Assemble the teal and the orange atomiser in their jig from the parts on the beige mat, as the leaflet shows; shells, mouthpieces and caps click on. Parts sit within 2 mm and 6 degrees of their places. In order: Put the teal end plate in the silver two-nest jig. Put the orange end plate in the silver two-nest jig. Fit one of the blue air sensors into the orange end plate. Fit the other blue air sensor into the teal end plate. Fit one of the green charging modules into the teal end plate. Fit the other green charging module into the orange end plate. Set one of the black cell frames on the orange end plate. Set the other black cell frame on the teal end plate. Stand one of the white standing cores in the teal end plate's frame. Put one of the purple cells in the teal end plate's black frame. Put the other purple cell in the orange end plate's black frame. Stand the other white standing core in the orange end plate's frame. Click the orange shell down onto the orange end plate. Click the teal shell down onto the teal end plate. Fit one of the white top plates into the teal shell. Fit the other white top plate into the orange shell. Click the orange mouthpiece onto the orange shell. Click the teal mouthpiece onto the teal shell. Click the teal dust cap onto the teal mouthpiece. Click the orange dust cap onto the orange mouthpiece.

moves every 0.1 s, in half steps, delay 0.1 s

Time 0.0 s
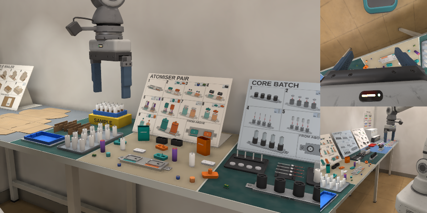C513 R474533423501600500430501571110e392454384

hold
B504500500
B514500500
B525500500
B533500500
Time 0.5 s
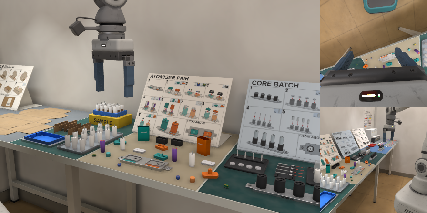C513 R477533426501600500430501571110e394454386

B535500500
B531500500
B521500500
hold
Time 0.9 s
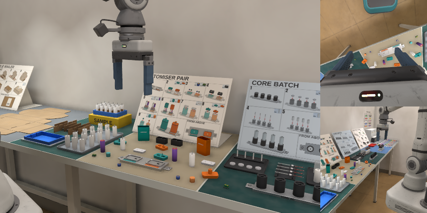C513 R487533436500600500430500571110e404454396

hold
hold
hold
hold
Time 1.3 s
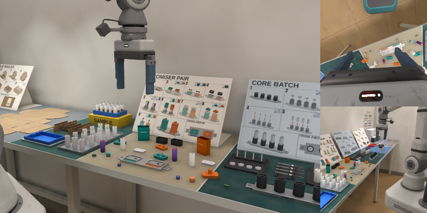C513 R488533436501600500430500571110e406454397

hold
R504518521500516500460
R512540547500534500460
R516560571500548500460
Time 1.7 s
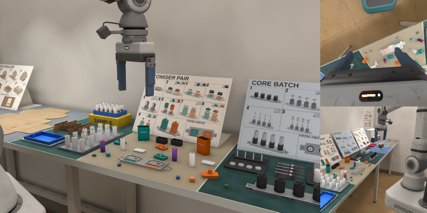C513 R489537441501600500439501579101e409454399

R519570583500558500460
R520576589500564500460
R520578591502566501460
R519578590503566500500
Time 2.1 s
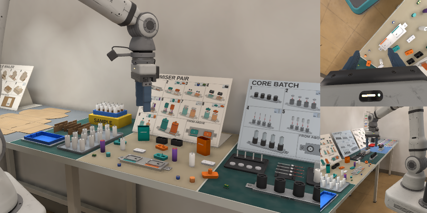C513 R493551457500600499475501597069e420456407

R519576590501566498500
R519576590501564498500
R520578591503564500500
R522578590503560500500
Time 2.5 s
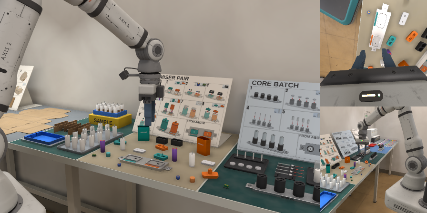C513 R497567477500600500523500597043e434462422

R520576586501554498500
R514562567500548500500
R510546543501540498500
R507524520503524500500
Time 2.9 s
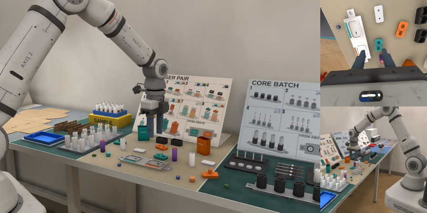C513 R502583493500600500561500579043e446474439

hold
hold
hold
hold
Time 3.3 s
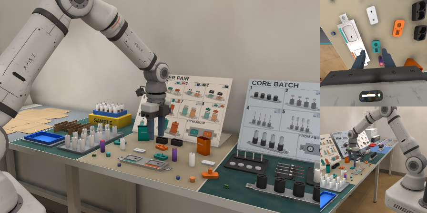C513 R502584494500600501564499577043e446474440

R515504497498498499500
R529508495498496499500
R522508497
R508502499
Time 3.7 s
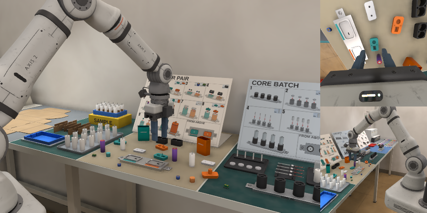C513 R506585494501600500563499578043e448476440

hold
hold
R500522500
R500544500500498500500
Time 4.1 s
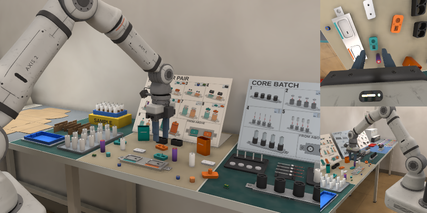C513 R506586494501600500563499578043e449476440

R500556500
R500554500
R498550499
R498544499
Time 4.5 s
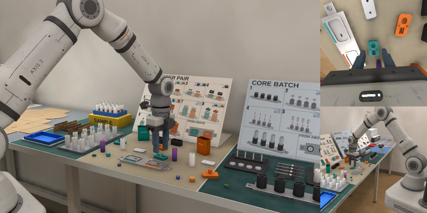C513 R506599494501600500562500579043e453481445

R500526500
hold
R500500500
R500500500500500500484
hold
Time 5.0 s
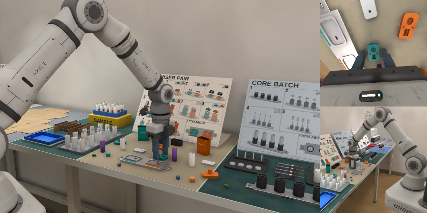C513 R506602494501600500562499579043e454483446

hold
hold
hold
hold
R500472500500500500497
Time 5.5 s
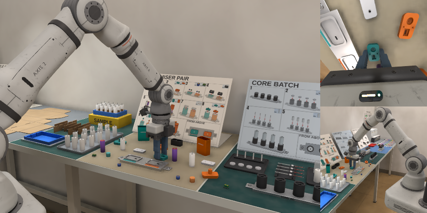C513 R506603494501600500562500579029e454483446

R498442499500500500497
R488420496501498498497
R472418491500494500500
R439438481499488502500
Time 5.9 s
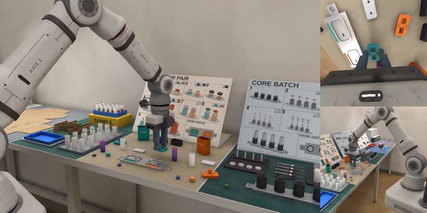C513 R505592493501600500562499579029e450478442

R411470472499484502500
R402510470500480500500
R414540471500482500500
R443558482499488502500
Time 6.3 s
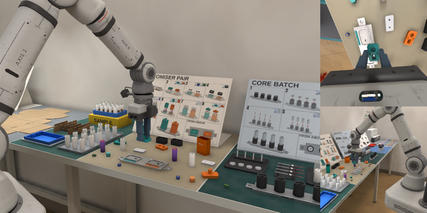C513 R488585488501600500552499585029e439469435

R473558492499494502500
R492538497
hold
hold
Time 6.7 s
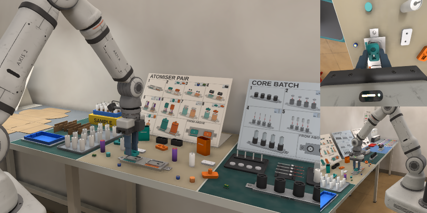C513 R480596486500600500547500588029e438470438

hold
hold
hold
R505508504502498501500
R508518506
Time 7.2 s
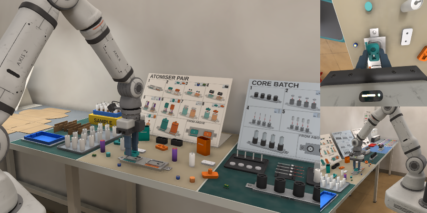C513 R480596486500600500547500588029e438470438

R506520505
R500514503
R500506500
hold
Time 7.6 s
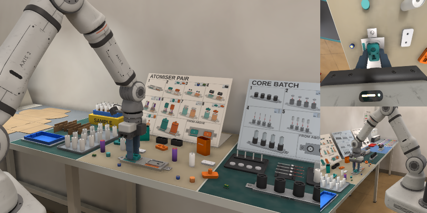C513 R482600487500600501546500589029e441472440

R500500500
hold
R500500500500500500509
hold
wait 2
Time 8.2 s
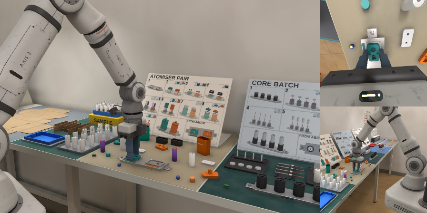C513 R482600487500600501546500589030e441472440

R500496500
R500476500500496500500
R502454504500488500500
R514442518500468500500
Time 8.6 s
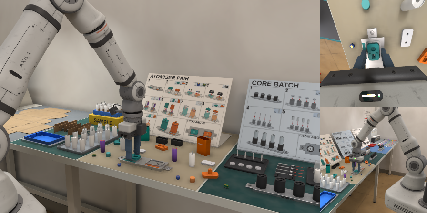C513 R482598487500600501545500589038e440471439

R526444532500446500525
R536458548500434500500
R543474556500430500500
R552488567501428498500
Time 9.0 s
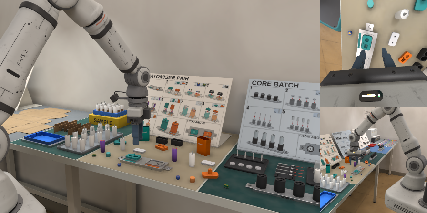C513 R487587493500600500511500599047e439470438

R557496574501426498500
R557500574501426498500
R553502569500430500500
R543500556500442500500
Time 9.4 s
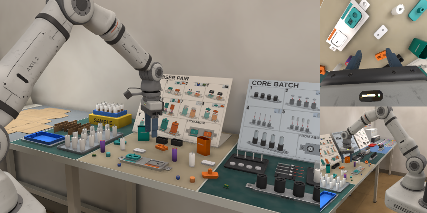C513 R499585508500600500458500591063e446479448

R531500542501456498500
R516500522501474498500
hold
R500500500
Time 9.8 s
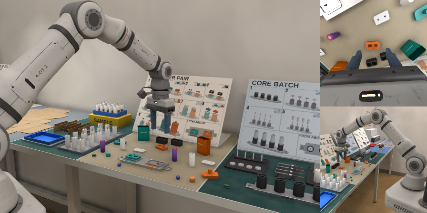C513 R506585518500600500430500571063e451487454

hold
R500502500
R503518500500502500500
R504538501
R507556500500504500500
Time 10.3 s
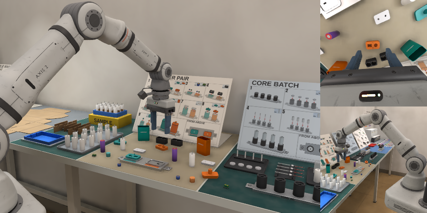C513 R506587518500600500430500571063e451488454

R506562499
R503554500
R500540500
R498522499
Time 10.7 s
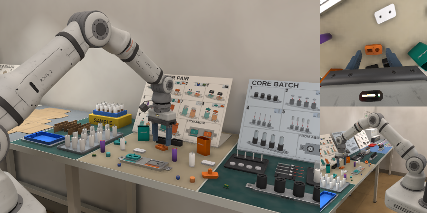C513 R507599518500600500431500573063e455493457

R498510499
R500502500
hold
R500498500500502500483
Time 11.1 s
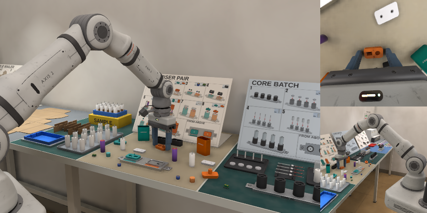C513 R507602518500600500431500573063e455494458

hold
hold
hold
hold
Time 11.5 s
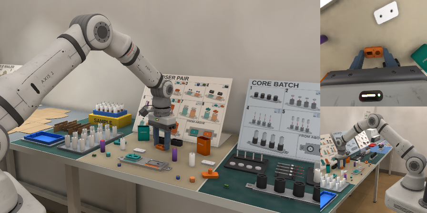C513 R507602518500600500432500573049e455494458

hold
R501474498500498500500
R499446494500496500500
R497424475501492498500
R492420451500488500500
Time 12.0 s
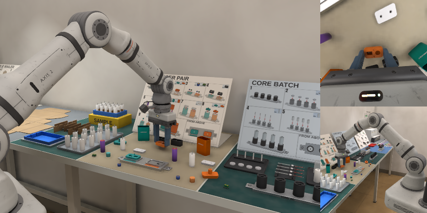C513 R507595517501600500430500572049e453489454

R491436423500482500500
R487462402499480502500
R486484391499480502500
R487498389500480500500
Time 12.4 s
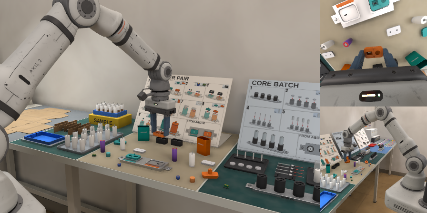C513 R505584502501600501423500563049e449478444

R487522396500480500500
R488544410497480500500
R492558441497486500500
R498556473500492500500
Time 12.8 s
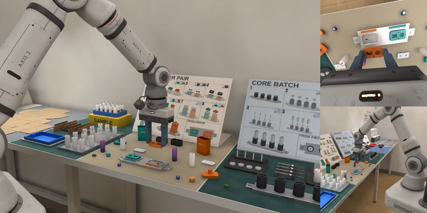C513 R502588480500600500414500551049e446471433

R499534492
hold
hold
hold
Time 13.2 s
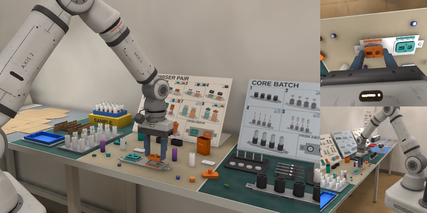C513 R501596476500600501412500548049e449473434

hold
R500500500
R500506500
R500516500
R500520500
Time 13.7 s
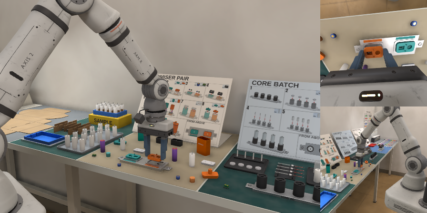C513 R501597476500600500412500548049e449473434

R498518499
R498512499
R500506500
hold
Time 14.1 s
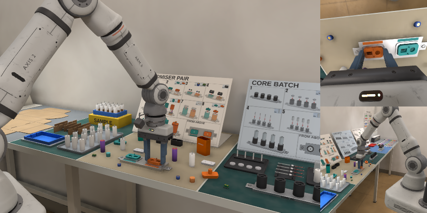C513 R501600476500600500412500548049e450474435

hold
R500502500500500500509
hold
R500500500
hold
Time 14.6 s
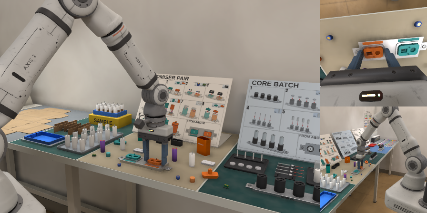C513 R501600476501600500412500548058e450475436

R501484498500496500500
R501458498500492500500
R509438489500478500500
R521432473500454500500
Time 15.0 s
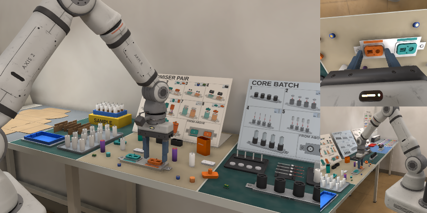C513 R501596476500600500411500545058e449473434

R536446457500436500467
R544468446500426500500
R553486435500424500500
R560498425500424500500
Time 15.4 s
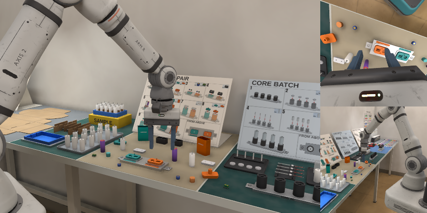C513 R508585467500600501400500503053e447469426

R552504432498430499500
R534508456498442499500
R515506481498460499500
R505504494
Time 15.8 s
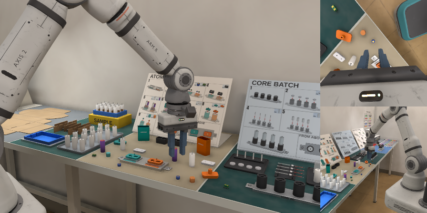C513 R519585453500600500413500451025e452470421

R501502498500496500500
R500500500
hold
R499518502500490500500
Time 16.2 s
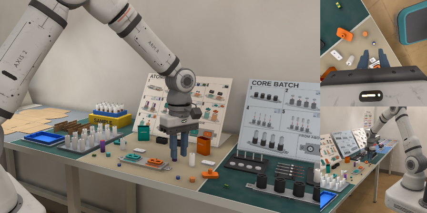C513 R519586453500600500415500447025e453470421

R496550502500470500500
R496574502500462500500
R497576500500470500500
R498556499500482500500
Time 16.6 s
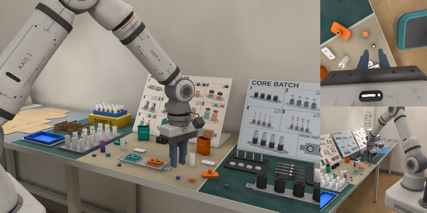C513 R518595453500600500426500433025e457473423

R500526500
R500506500501498498484
hold
hold
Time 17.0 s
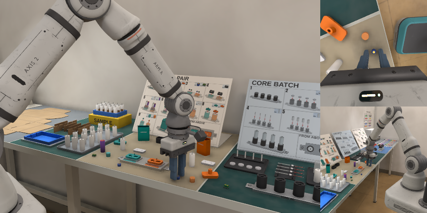C513 R518603453500600500431500427025e461477425

hold
hold
hold
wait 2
R500474500
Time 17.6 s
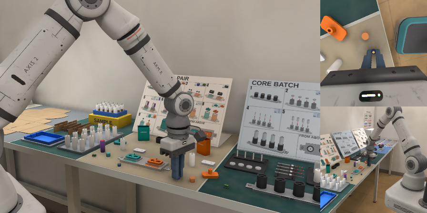C513 R518603453501600500431501427011e460477425

R498444503500498500500
R484420518500492500500
R468414536500486500500
R448436561500482500500
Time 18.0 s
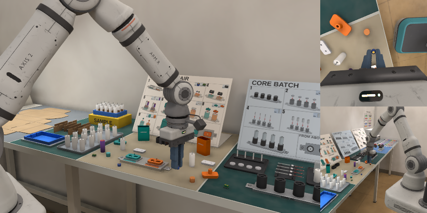C513 R516590456501600500434501424011e451470423

R433470577500478500500
R431508583500476500500
R434532576502478501500
R455550551502486501500
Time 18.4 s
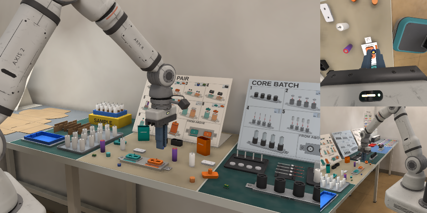C513 R504585470501600500446501416011e445468427

R478556526502492501500
R494536508
R498512499
R500500497500500500500
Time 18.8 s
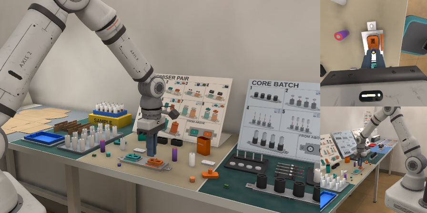C513 R498595478500600501452501412011e447472434

hold
R502502501
R500508500
R500518500
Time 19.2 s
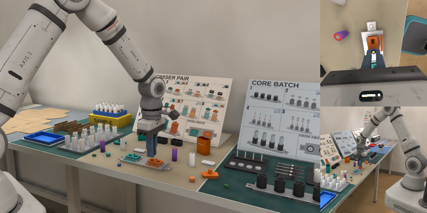C513 R498595478500600501453501412011e447472434

R500520500
R500514500
R500506500
hold
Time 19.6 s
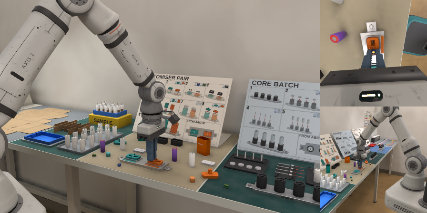C513 R498598478500600501453501412011e448473435

hold
hold
hold
R500500500500500500509
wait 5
